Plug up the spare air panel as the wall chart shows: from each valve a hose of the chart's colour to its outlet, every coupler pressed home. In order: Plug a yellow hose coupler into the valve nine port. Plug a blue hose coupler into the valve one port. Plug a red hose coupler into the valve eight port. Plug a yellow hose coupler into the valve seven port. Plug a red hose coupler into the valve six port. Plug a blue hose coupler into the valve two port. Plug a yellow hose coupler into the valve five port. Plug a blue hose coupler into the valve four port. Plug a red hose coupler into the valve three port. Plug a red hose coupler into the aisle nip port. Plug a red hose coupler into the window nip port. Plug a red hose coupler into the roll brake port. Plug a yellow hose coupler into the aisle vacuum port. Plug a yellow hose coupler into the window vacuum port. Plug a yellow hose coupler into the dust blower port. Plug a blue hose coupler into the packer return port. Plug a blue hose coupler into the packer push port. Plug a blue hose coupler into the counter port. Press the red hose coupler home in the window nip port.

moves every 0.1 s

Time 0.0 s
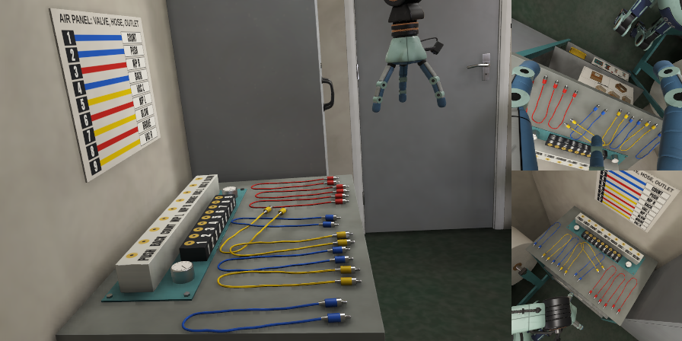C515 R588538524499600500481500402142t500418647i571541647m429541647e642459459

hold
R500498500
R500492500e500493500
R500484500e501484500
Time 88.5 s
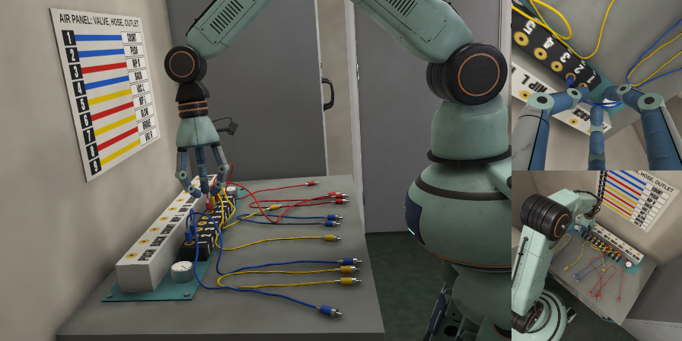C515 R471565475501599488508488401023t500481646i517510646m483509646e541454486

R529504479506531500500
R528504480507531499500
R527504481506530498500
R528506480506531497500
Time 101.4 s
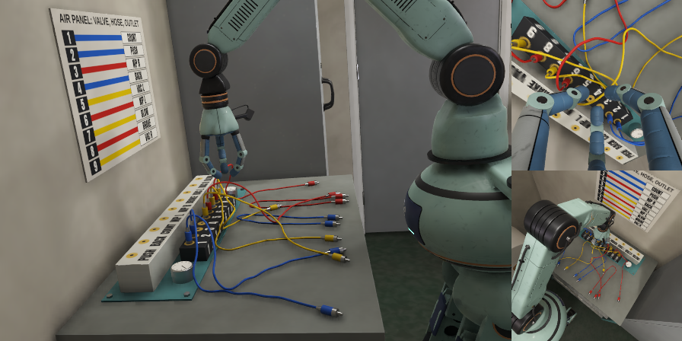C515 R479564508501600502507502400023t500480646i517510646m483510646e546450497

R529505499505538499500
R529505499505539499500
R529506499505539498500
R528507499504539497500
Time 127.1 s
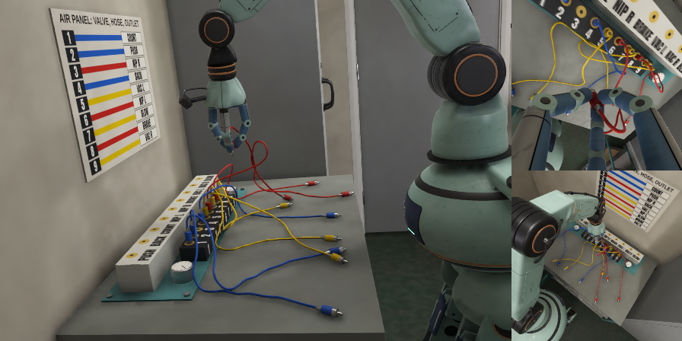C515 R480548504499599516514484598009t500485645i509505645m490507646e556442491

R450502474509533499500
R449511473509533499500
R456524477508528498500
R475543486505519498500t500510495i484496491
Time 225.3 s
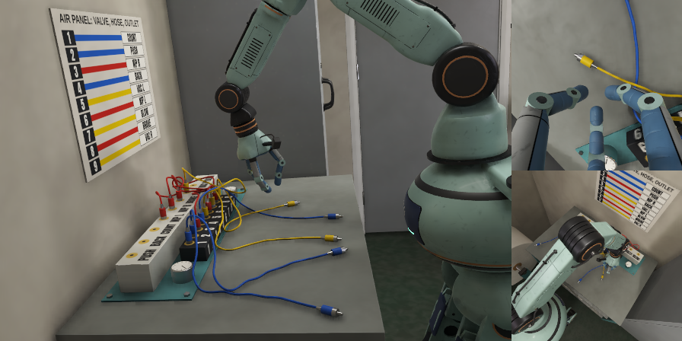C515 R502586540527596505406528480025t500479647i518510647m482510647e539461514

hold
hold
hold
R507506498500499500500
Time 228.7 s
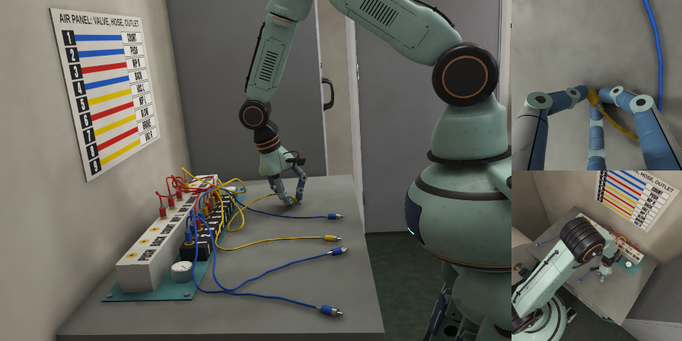C515 R515595538527596507407528477010t500480646i510505646m492504646e539461515

R499482500t500509496i489494494m510494494
R500478500t500510496
R501480500t500511495i490493494m508494495
Rt500512495i491492494
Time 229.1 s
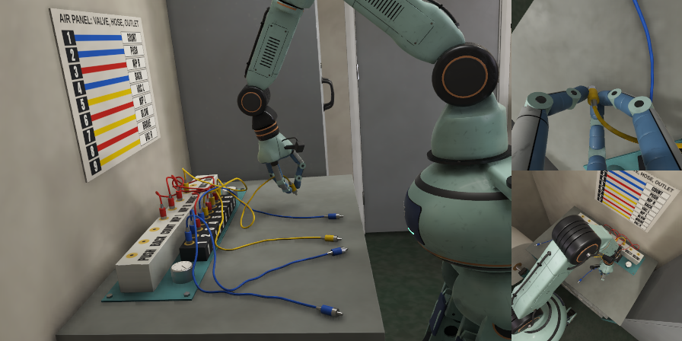C515 R515587538526596507407527477006t500480646i507505645m496503644e544456513

R500498500t500513494i490491493m508493495
Ri489490492m509492494
Rt500514493i488489491m510492493
R497495501499499500500
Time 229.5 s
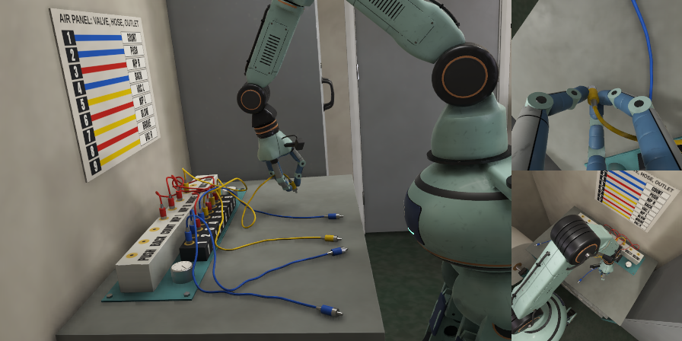C515 R515586538526596507407527477006t500480646i507505645m495502644e544455513

R491485503499498501500t500513494i490489493m509493495
R483475505499494503500i491490493m507494495
R475467507497487506500t500512495i492490494m506494497
R468464510495481508500m505495497
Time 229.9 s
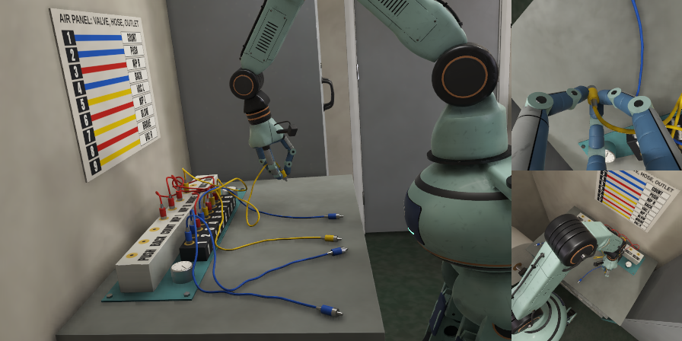C515 R507576540521598507409522466006t500480646i507504645m495502644e548451512

R460464512492477510500i493490494
R452467514490473510500t500512495m504495497
R447473517489472510500t500513494i492489493m506494496
R444482518488473509500t500514493i490488492m508493495
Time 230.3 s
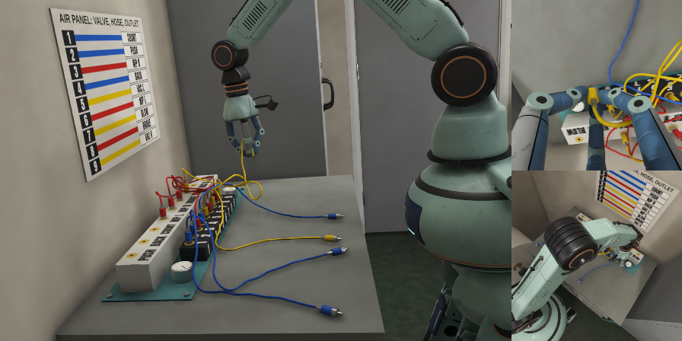C515 R487561546504600498427502432007t500480646i508504645m495502645e549452515

R442490518488474508500t500516492i489487491m509493494
R441499517490478506500t500514494i484492490m515492490
R442508517494487504500
R448519514497495502500
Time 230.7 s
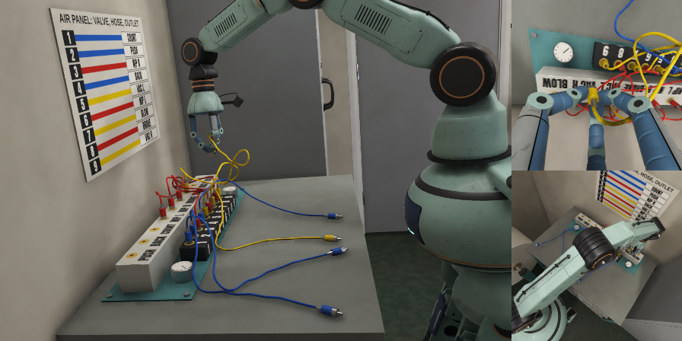C515 R461560555498599485452486414006t500480646i507504645m496502645e535472525

R460529511
R473533508
R484530504
R492522502
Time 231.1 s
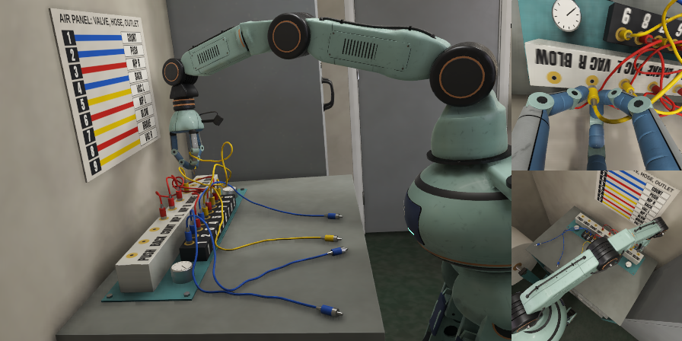C515 R448572558498599483453484413006t500481646i507504645m496502645e525496529

R497511501t500512495i487492492m512493492
Rt500509496i489494494m509495494
R500501500500500501500
R500500500
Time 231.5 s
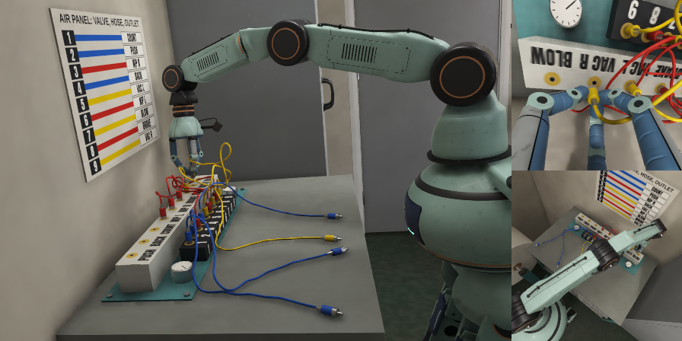C515 R447575559497599484453484413006t500480646i507505646m496502645e525498529

hold
hold
R499504496501501498500
R499508493502501497500
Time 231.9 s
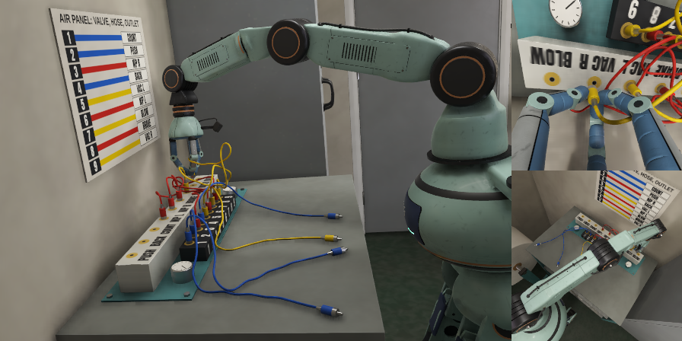C515 R447575558498599484452485413006t500481646i507505646m496503645e524498529

R499508495
R499505498
R500504500
R500504500
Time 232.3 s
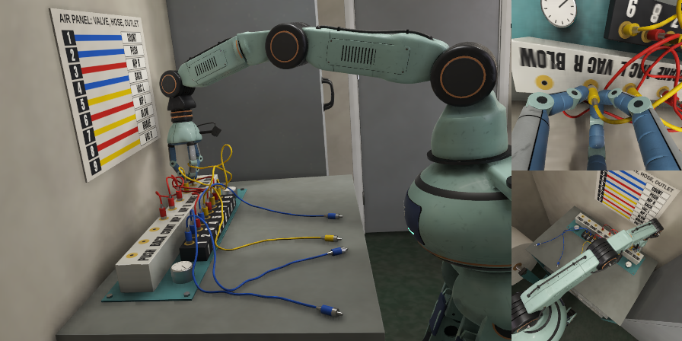C515 R447578557499599485452487413006t500481646i507505646m496503645e524499528

R500503500
Rt500510496i488492493m511494493
Rt500512495i487491491m512493492
Rt500513494i485490490m514492490
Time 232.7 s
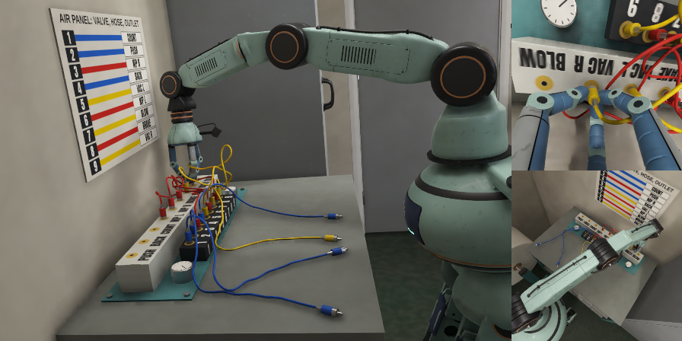C515 R447578557499599485452487413006t500481646i507505646m496503645e524500528

Rt500514494i484490489m515491490
hold
hold
R500506500t500516492i481488486m518490486
R500510499t500524487i472483477m526485477
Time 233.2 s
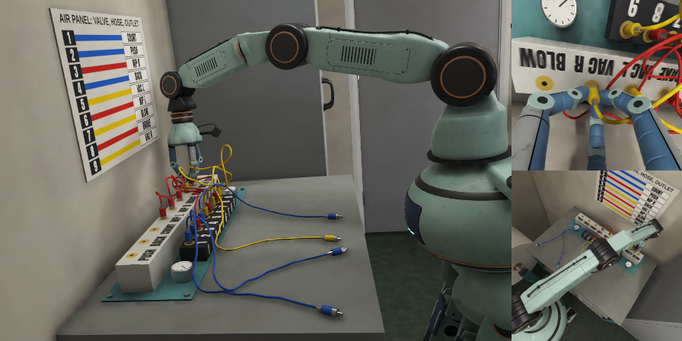C515 R447579557499599485452487413005t500481646i507505645m496502645e523500528

R500513499500500499500t500525486i471483475m527484475
R500515499
R500514498
hold
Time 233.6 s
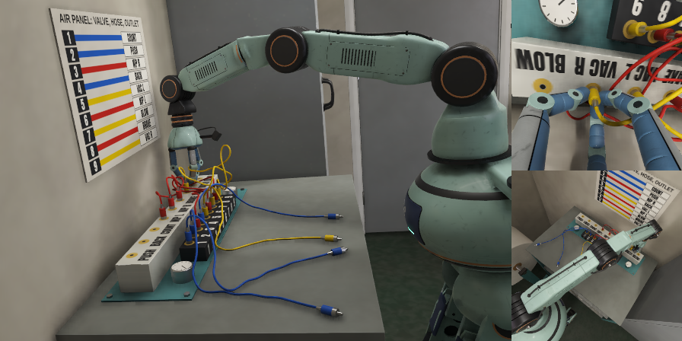C515 R447581557499599486452488413004t500482645i506505645m497502644e523502528

hold
R500506499t500522489i475484479m523486480
R500502500t500513495i488492491m510494492
R500502500t500502500i505501500m492504501
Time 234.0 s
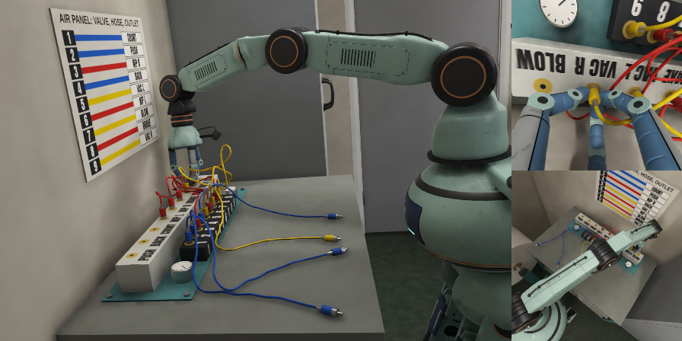C515 R447581557500599486452488413005t500482646i507506645m496503644e523502528

R500501500t500498501i511505501m486508502
R500496500t500497501i512505501
R500491501i512504502
R500492501i509504501m496502501
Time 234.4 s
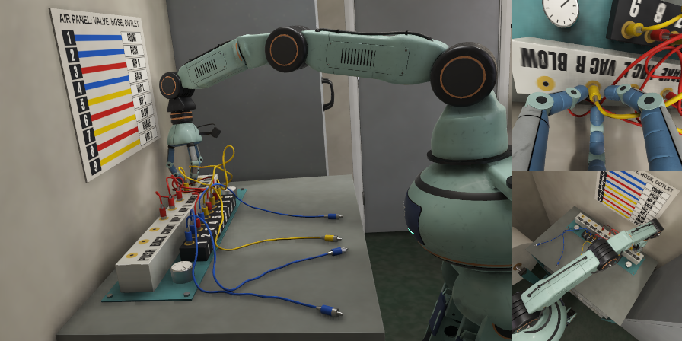C515 R447578558500599486452487413025t500479647i518510646m483510646e523501528

hold
Rt500501500
Ri501501501
Ri500500501
